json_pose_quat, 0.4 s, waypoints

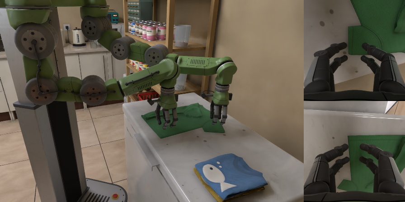R 475 36 63, -1 0 -100, -66 75 1, 26, tips 19 -21 146, 18 21 146, -18 20 146, -18 -21 146. L 700 143 63, 0 1 -100, -19 98 1, 34, tips 19 25 147, 18 -25 147, -18 -25 147, -18 25 147. Base. Camera 631 -796 560, -23 88 -42, 96 26 1
{"right": {"position": [0.475, 0.036, 0.063], "rotation": [0.006, 0.355, -0.935, -0.004], "gripper": 0.026, "thumb": [0.019, -0.021, 0.146], "index": [0.018, 0.021, 0.146], "middle": [-0.018, 0.020, 0.146], "ring": [-0.018, -0.021, 0.146]}, "left": {"position": [0.700, 0.143, 0.063], "rotation": [0.002, 0.093, -0.996, -0.004], "gripper": 0.034, "thumb": [0.019, 0.025, 0.147], "index": [0.018, -0.025, 0.147], "middle": [-0.018, -0.025, 0.147], "ring": [-0.018, 0.025, 0.147]}, "base": [0.000, 0.000, 0.000]}

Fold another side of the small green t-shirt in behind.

{"right": {"position": [0.475, 0.035, 0.016], "rotation": [0.005, 0.355, -0.935, -0.015], "gripper": 0.030, "thumb": [0.019, -0.023, 0.147], "index": [0.018, 0.023, 0.147], "middle": [-0.018, 0.023, 0.147], "ring": [-0.018, -0.023, 0.147]}, "left": {"position": [0.700, 0.145, 0.017], "rotation": [0.000, 0.093, -0.996, -0.014], "index": [0.018, -0.026, 0.147]}}
